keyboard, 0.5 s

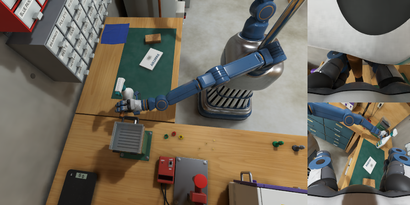R 175 562 845, -8 45 -89, -91 -40 -12, 115, tips 0 -72 116, 15 70 117, -15 70 117. L -248 775 296, -99 2 -11, 2 100 -1, 3, tips 0 13 116, 15 -11 119, -15 -14 121. Camera 1762, -9 92 39, 100 9 0

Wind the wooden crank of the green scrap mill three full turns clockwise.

L> d31 f72 s9 k2 e5 l17 x3 middle 0 2 0
